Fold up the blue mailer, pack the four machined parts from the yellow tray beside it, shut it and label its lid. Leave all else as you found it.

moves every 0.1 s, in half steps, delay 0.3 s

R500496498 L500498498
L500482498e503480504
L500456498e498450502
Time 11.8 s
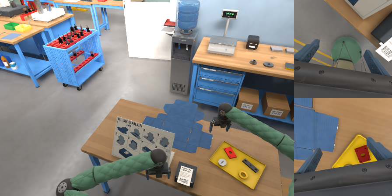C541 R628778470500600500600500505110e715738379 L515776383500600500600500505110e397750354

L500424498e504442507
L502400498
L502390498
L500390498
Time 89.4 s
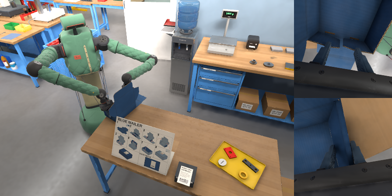C541 R422798534533590473437500422031e296680547 L456788581500600500421500561057e511753693

R496496489
R497494496
hold
R495506497 L496510501
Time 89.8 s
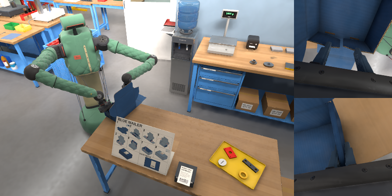C541 R421799532540587470438501421010e291686544 L457788581500600500421500561057e511753693

R495520497 L496508501
R495526497 L496506501
R496530499 L496504503
R496526499
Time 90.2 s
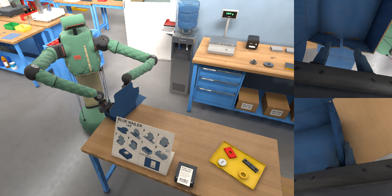C541 R421800531540586469438501421010e291685544 L456788581500600500421500561057e511753693

R496528499
hold
hold
R497524496
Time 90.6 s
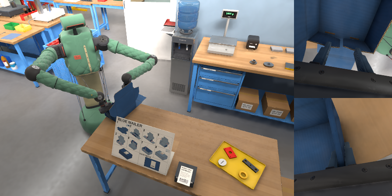C541 R421802531539587470438500421010e291688544 L456788581500600500421500561058e511753693

hold
R497524496497502496495 L496502501
R497524496497502495495 L496494501
R497520496497502495495 L499478504498498500495
R497508496e508514498 L509452516498488509500
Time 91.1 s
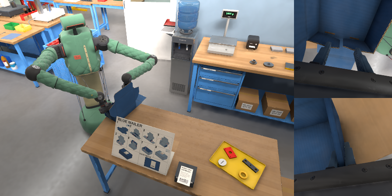C541 R421802532538588470438500421010e292688544 L456788581500600500421500561058e511753693

R499494496 L522434530498474519482
R499492496 L531444543496456531500
R498492498 L532468548494444540488
L533484550493440546500
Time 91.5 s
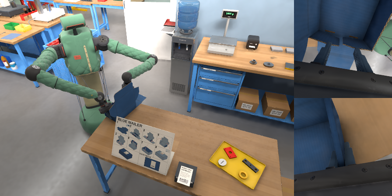C541 R421802532538588471438500422009e292687544 L457784582497600500419498559053e512751694

L535492550493438546491
L539502553496438548500
L542510555496438548492
R498498500502500498500 L545518560493436546500
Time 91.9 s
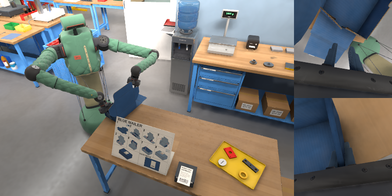C541 R421801531539587469437500422009e291687544 L464776591473596490407476527028e516746716

R498498500505500495500 L548524564493436546496
R496496499507500494500 L550532567493438546500
R496498499507500494500 L550542565493440546495
R496498501507500494500 L542566555494444542500
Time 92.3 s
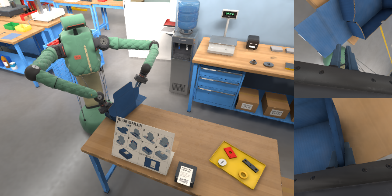C541 R421801531539587469437501422009e291687544 L473778603451582469417445487011e516732745

R498500498507500493500 L533586540495452534500
R498498498505500495500 L511588516498470521500
L495570495
L482540481
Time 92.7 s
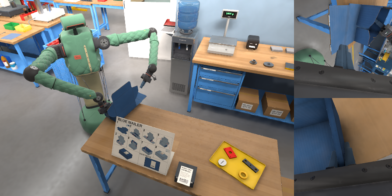C541 R420801531542587473438506422009e288689543 L483787615446563444451422460000e512706764

L477516476
L472500473
L469496470
R498498502498500500500 L476474474
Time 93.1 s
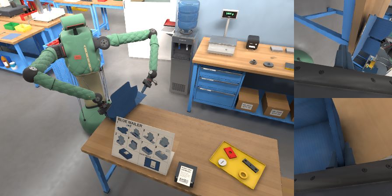C541 R421801530544586475438509422009e286690543 L484802615448557436464418455000e513712763

R500498502495500503500 L481450479500500500511
R501496504493500506500 L479432478
R499496504493500506500 L471428469500500500530
R496498503493500506500 L465432458
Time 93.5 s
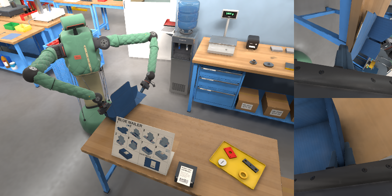C541 R420801530544586474438508422009e287689543 L479801609448557436464418455000e514718760

R499498504495500503500 L457438450498500500515
R499498504496500503500 L450456445e510560447
L449468439500500500510e510568439
L449480439
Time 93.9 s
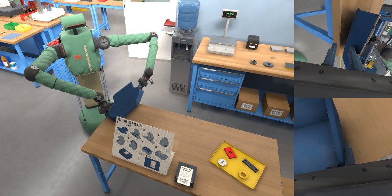C541 R421801530540587470437502422009e290688544 L474787603449558436464418455030e514719759

L454490446
L474498471
hold
hold
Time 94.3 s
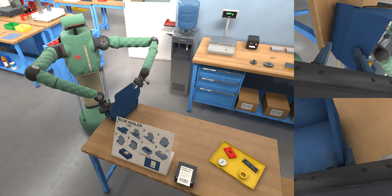C541 R421801531538587469437500422009e291687544 L464781591448557436464418455055e516730749

hold
hold
hold
L485498489
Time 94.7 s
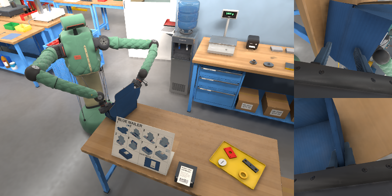C541 R421801531538587469437500422009e291687544 L461781587448557436464418455055e516734745

L477498476500500498500
L471502469
L474506471504500497509
L474508473511500492500
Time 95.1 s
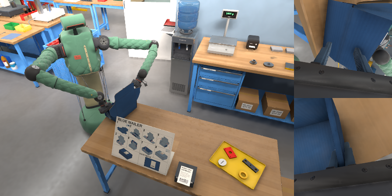C541 R421801531539587469437500422009e291687544 L459781585448557436464418455055e516735744

L476508474519500484514
L477508478524500479500
L482508483530500476497
L488510490531498473500
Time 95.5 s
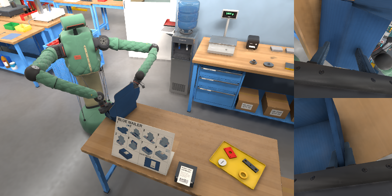C541 R421801531539587469437500422009e291687544 L455783579451562439461422451069e516741736

L493510493531498471493
L496512499530496469500
L496510499528496468500
L496510499526496468500
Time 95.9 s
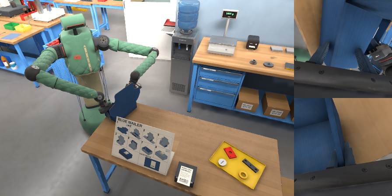C541 R421801531538587469437500422009e291687544 L452785576464581453449441437063e516746721

L496510501524496467496
L498514500523496463500
L498516500519496463494e487504425
L500520502515496462500
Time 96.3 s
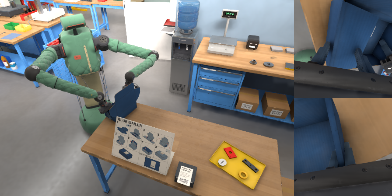C541 R421801531538587469437500422009e291687544 L452788575485594470441467426059e515747707

L502526502507498462492
L505534503497498464500
R501496504497498496500 L507538503489500467489
L511540504481500469500
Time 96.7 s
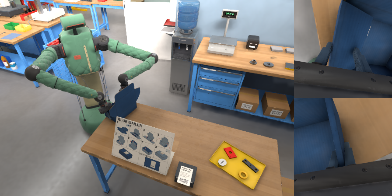C541 R420802531537587469437500422009e291687544 L453791576511598481438492422049e513748694

L513538502478500472490
L518524507484500481490
L518510511492500491479
L514498509
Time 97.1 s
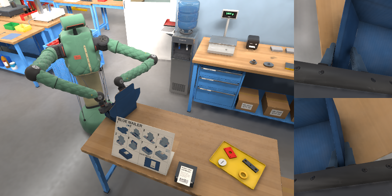C541 R420802531537588469437499422009e292687544 L455798576534590473437501422032e511750691

L510496508
L503494505504498497500
R496496499
L500508502
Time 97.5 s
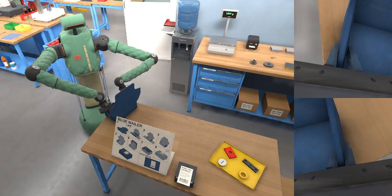C541 R421802531538587469437500423009e292687544 L457799577538586467437498423021e512751696

L500522502
L500530502
L498536502e496512493
L498532502
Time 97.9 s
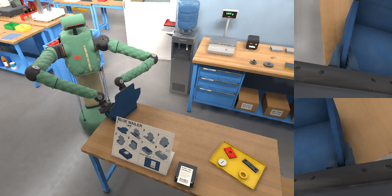C541 R421802531537588469437500423009e292687544 L458799577539586467437499422013e512750696

L498530502
L500528500502498498505
L502526500499498496500
hold
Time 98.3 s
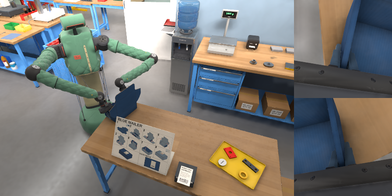C541 R420802531537588469437499423009e292687544 L458802578538587468437499422012e512751696

hold
L502524500
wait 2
L502506500
L502490500
L502482500
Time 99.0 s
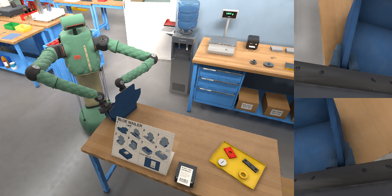C541 R420802531537588469437500423009e292687544 L458802578537588469437499422012e512751696

L500482500497500496509
hold
hold
hold
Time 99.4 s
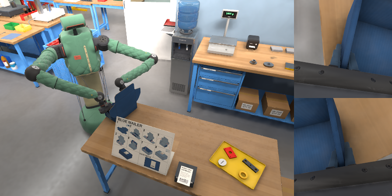C541 R421801530539587468437500423009e291687544 L458801578538587469437500422011e512751696

L498500500
L498508500
L498516500
L498518500
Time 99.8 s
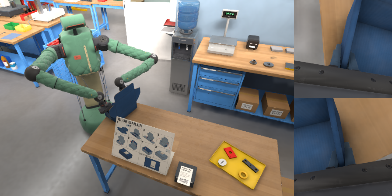C541 R421801531539587468437500422009e291687544 L458800578539587468437500422011e512750696

L498524502
L498526502
R498498500500500500500 L498496500500500498500
hold
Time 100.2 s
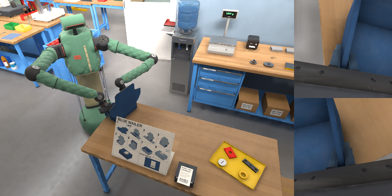C541 R421801531538587469437500423009e291687544 L458801578538587468437499422012e512751696

L500496498497500496500
hold
hold
L498498502499498496490
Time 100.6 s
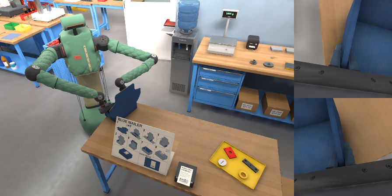C541 R421802531537588469437500423009e292687544 L458801578537588469437499422012e512751696

L500496502499498494500
L500494502
L500492502
L498490500
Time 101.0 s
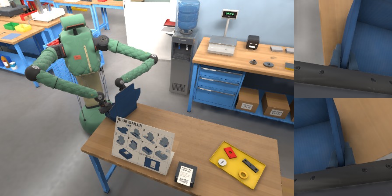C541 R421802531538587469437500423009e291687544 L458801578538587469437499422012e512751696

L498490500
hold
hold
hold
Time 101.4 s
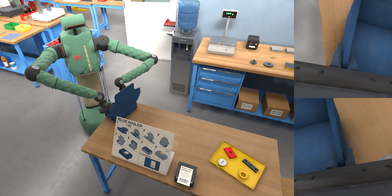C541 R421801531538587469437500423009e291687544 L458800578539587469437500423009e512751696

L498500502498498500504
L498506502
L498512500
L500516500
L500522500
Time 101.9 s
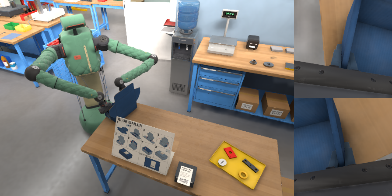C541 R421801531538587469437500423009e291687544 L458800578539586469437500422009e512751696

L500526500
L498528502
L498530502499498496504
hold
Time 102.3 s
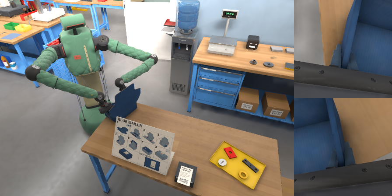C541 R420802531536588469436500423009e292687544 L458801578538587468437499423010e512752696

hold
L500528502
hold
hold
